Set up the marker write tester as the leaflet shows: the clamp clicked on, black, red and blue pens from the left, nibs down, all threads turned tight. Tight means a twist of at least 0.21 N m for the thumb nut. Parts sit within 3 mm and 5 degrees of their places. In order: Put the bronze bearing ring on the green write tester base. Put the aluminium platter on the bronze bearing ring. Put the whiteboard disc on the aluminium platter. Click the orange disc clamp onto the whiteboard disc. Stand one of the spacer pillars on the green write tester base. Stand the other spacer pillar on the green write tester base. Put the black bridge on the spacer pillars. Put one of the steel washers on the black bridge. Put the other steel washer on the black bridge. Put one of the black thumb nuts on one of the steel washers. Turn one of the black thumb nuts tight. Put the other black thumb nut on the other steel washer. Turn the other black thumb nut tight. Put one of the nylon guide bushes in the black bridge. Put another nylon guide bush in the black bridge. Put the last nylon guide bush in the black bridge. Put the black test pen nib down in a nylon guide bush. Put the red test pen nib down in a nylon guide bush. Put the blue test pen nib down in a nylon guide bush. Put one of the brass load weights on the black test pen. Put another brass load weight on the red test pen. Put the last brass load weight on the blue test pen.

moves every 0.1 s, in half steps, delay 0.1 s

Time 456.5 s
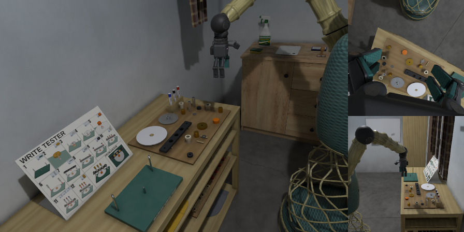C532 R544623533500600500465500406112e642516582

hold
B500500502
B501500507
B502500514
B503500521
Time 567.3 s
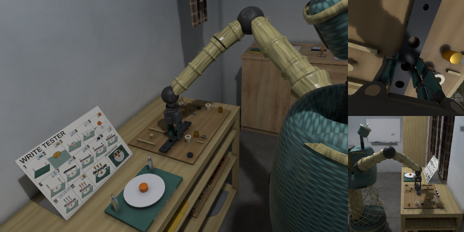C532 R479690508500600500586500449042e576563527

R495442488
R485428471e508470486
R475422452e495468478
R466430431e478464467
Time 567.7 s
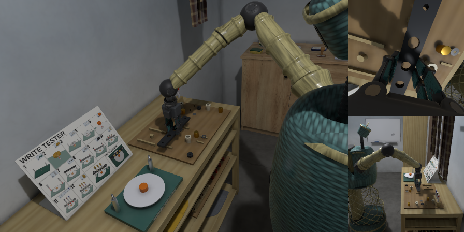C532 R477677504500600500586500449042e578557524

R458440417e461464459
R452452407e450468456
R450460406e444472454
R451468404e442478454
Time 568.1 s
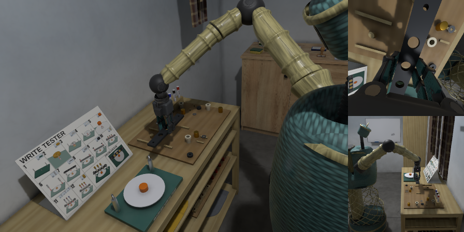C532 R468665486500600501586500449042e567550514

R450472400e440482451
R450478400e437484448
R449482402e436488446
R448488399e436492446
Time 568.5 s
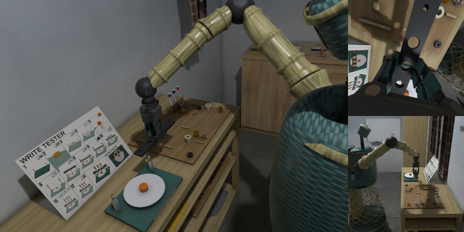C532 R457660465500600501586500449042e554546502

R448492398e435496442
R449496402e437498442
R453500405e439504443
R456504414
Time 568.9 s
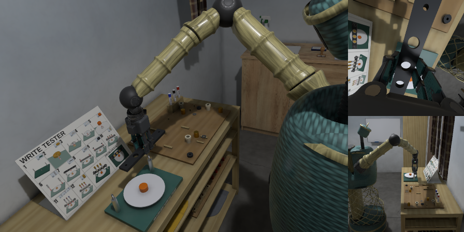C532 R447659446500600501586500449042e543545492

R464510426
R470514440
R477516455
R485518469
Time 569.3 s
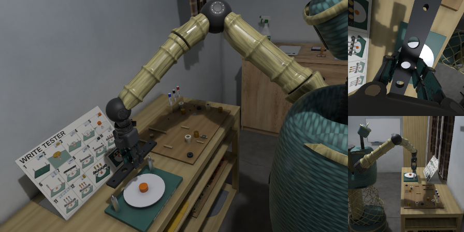C532 R438661428500600501586500449042e530547479

R490518483
R496514493
R499508498
hold
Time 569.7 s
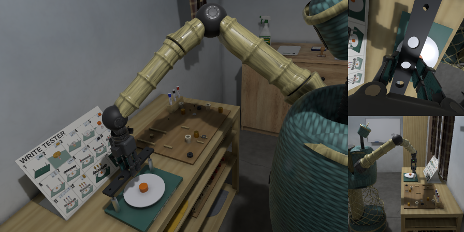C532 R436665425500600501586500449042e527549477

hold
hold
R500502500
R500506500e497510510
R500508500498500499500e497510510
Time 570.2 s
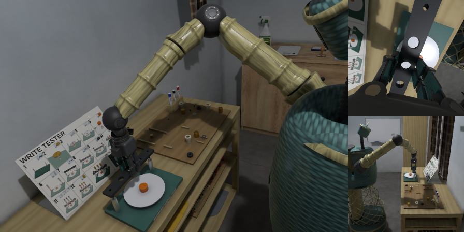C532 R436666425500600501586500449042e527550478

R500510500e497506503
R500510500e498502499
R501510498e496504499
R500508500e498504501
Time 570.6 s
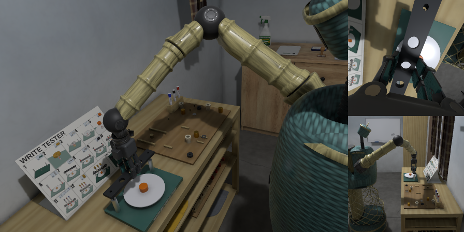C532 R436668425500600500586500449042e526551478

R502510501e498504501
R502510501e498504501
R500510500e496504499
R500510500e496504499
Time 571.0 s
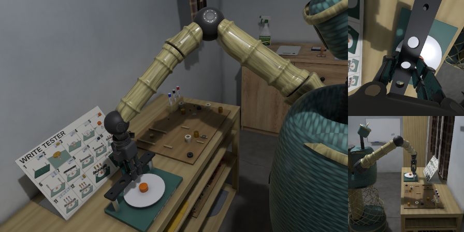C532 R437670425500600500586500449042e525552478

R500510500e496504499
R500510500e496504499
R501508498e496504499
R501508498e496504499
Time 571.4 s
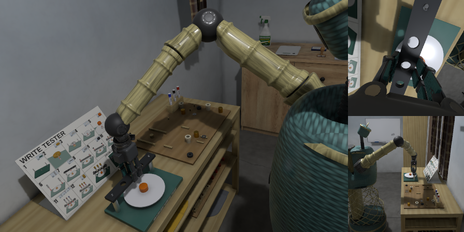C532 R436673425500600500586500449042e524553478

R500508500e496504499
R500508500e498504501
Re500502500
hold
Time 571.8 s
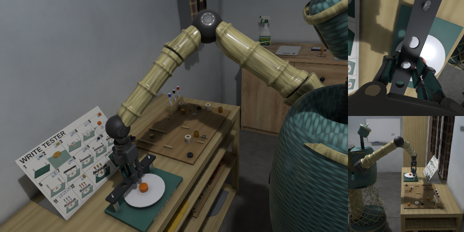C532 R436675425500600500586500449042e524554478

hold
hold
R500500500500500500510
R500500500500500500509
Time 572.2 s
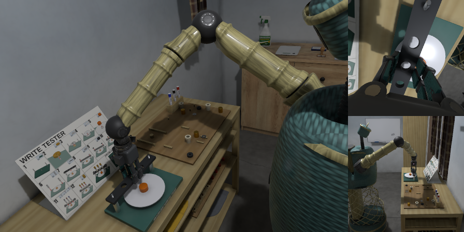C532 R437675425500600500586500449045e524554478

hold
hold
R501494498
R501486498
R503474503499502502500
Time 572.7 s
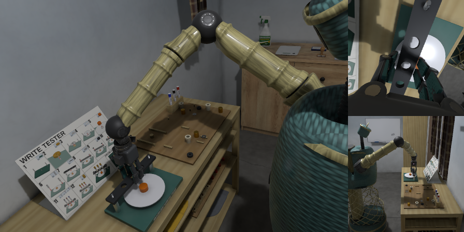C532 R437675425500600500586500449051e524554478

R510460509499504502500
R524456525500512500500e536470520
R546462545501522498500e552464530
R562474562501530498500e566460534
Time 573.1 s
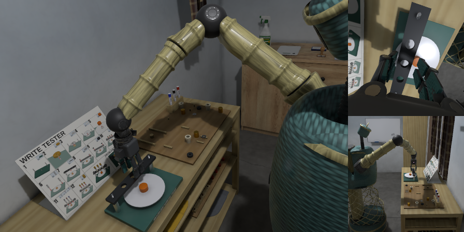C532 R439667428499600500584500445051e529549480

R569484568500534500500e570460533
R570492570500536500500e568462532
R569498568501538498500e563468527
R564502562501538498500e558472522
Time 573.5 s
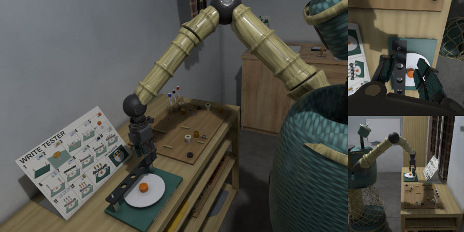C532 R453663442499600500568501426051e544540487

R563504560501538498500e555474519
R561506559501538498500
R559508559501536498500
R557508558501536498500
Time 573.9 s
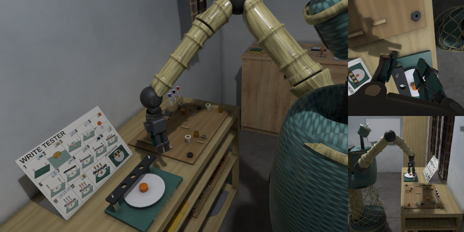C532 R469664457500600500540500409051e559533492

R558510556500536500500e549482511
R558512556500538500500e546484512
R559512557501538498500e544484507
R559512559501538498500e542484505
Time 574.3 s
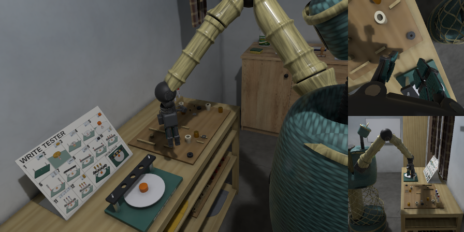C532 R481667470499600499513499401051e569529495

R557514558502536499500e540486504
R561516559502536499500
R560518561500536500500
R563522560500538500500
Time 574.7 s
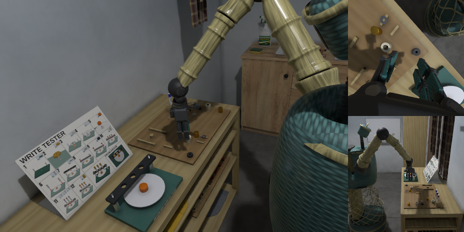C532 R494670483500600500486500401051e579527497

R562524562501536498500e531494506
R559526559501532498500e527498509
R554528554502528499500e519500507
R545530543502524499500
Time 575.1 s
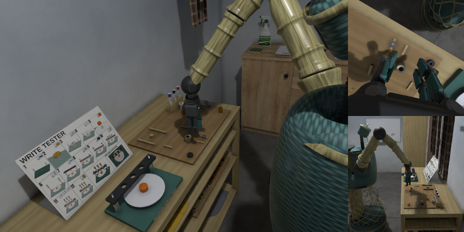C532 R507676496500600499461499408051e585526499

R535532532501518498500
R523530523500512500500
R513526514502508501500
R507518506
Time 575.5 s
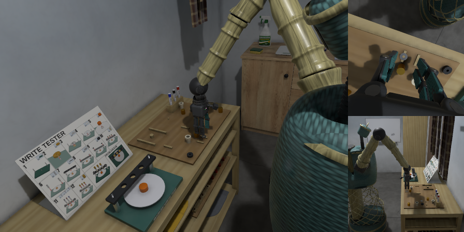C532 R514683502500600499449499414051e584528500

R502510501
hold
R500502500
hold
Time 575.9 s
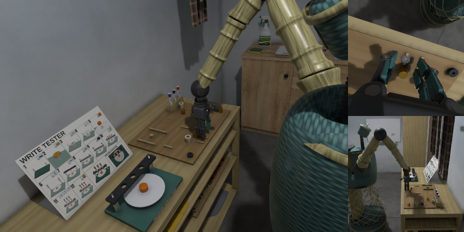C532 R515685503500600500449500414051e583528500

hold
hold
R502506501500500500487
R502514499
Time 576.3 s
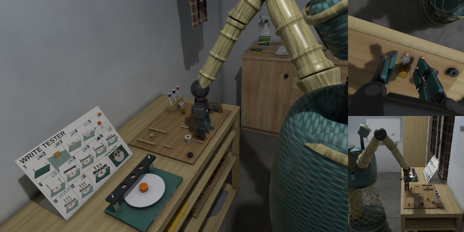C532 R515685503500600500449500414051e582528500

R501522498
R501528498
R500526500
R500520500
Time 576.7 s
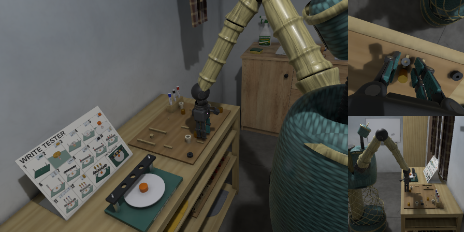C532 R515689503500600500449500414038e579530500

R500512500
hold
R501500498
R501500498
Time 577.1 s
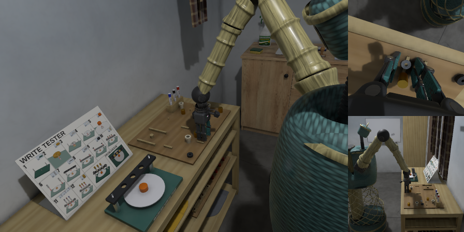C532 R515692503500600500449500414038e576531500

hold
hold
R500500500500500500479
hold
hold
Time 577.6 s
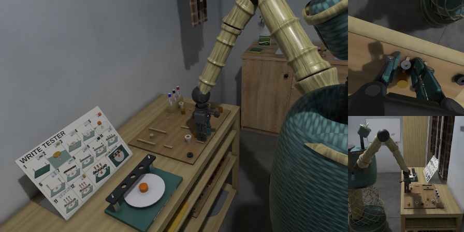C532 R515692503500600500449500414035e576531500

hold
R498496499500500500495
R498492499e511500505
R501488498
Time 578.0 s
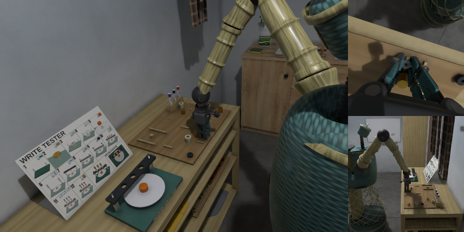C532 R515692503500600500449500414020e576531500

R502484499
R500486500
hold
hold
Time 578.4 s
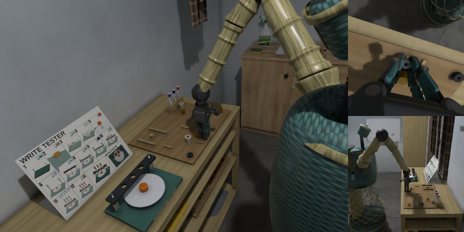C532 R515689503500600500449500414019e579530501

hold
hold
R501488498
R501476498
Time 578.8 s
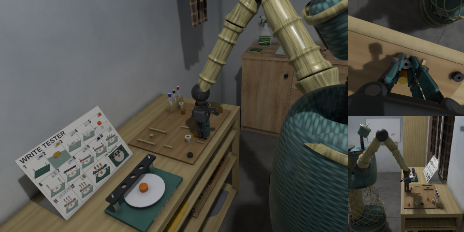C532 R515689503500600500449500414019e579530501

R499460498
R497446495
R492426490e554474489
R486410484e560472485
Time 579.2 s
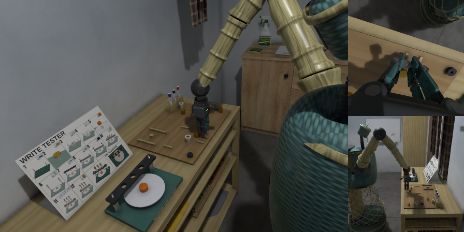C532 R515680502500600500449500414019e588525498

R477402475e550470476
R468404465e535470470
R455412451
R445424440
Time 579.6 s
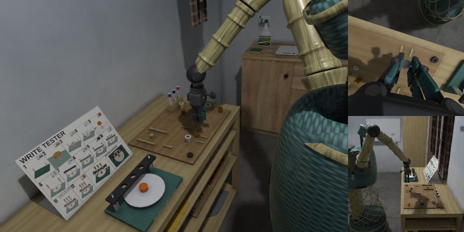C532 R509659496500600500449500414019e596518491

R437440432
R431454424498500499500e459488467
R428468421e448494468
R428480421e439496463
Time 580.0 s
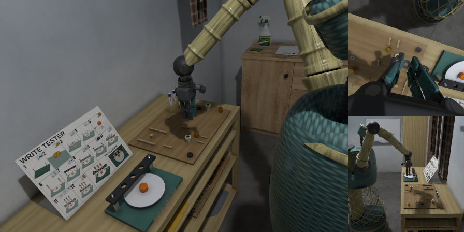C532 R495647481501600501449501414019e587514482

R424492418e430498461
R423500416e426502460
R425506416e424506459
R424510418e424510457
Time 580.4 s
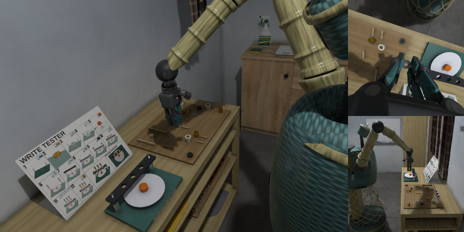C532 R481645466501600501448501414019e575514475

R427516417e420514456
R427522417
R426524419
R426526419
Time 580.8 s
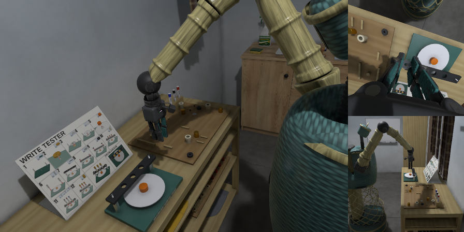C532 R466648448501600501448501414019e558516464

R426528421e427532456
R426530421
R428530421
R428530421
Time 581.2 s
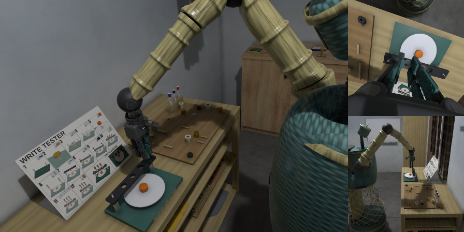C532 R448654429501600500449501414019e538525450

R430532422
R432532426e436544459
R437528434e445544465
R445524442e453538465
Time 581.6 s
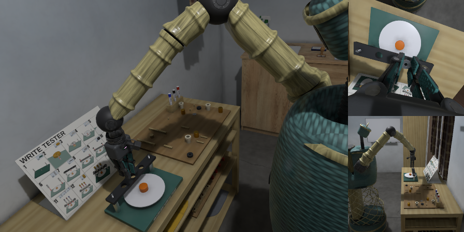C532 R433661412501600501449501414019e524534440

R456520453e463532468
R466516464e472526474
R474514473498500501500e478522482
R480510480
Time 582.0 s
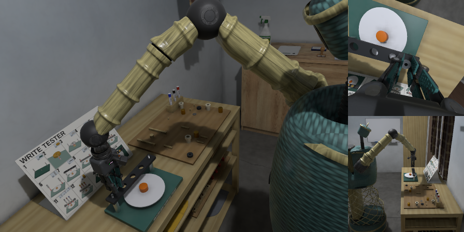C532 R424665402501600500449501414019e517540434

R490508489
R495506495
hold
hold
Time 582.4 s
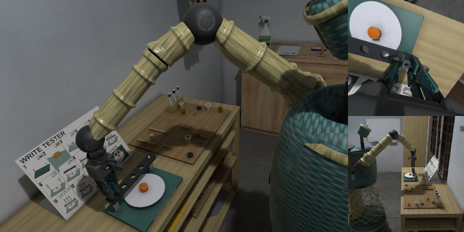C532 R422666400500600500449500414019e516541433

hold
hold
R499504502
R499508504
R499510504
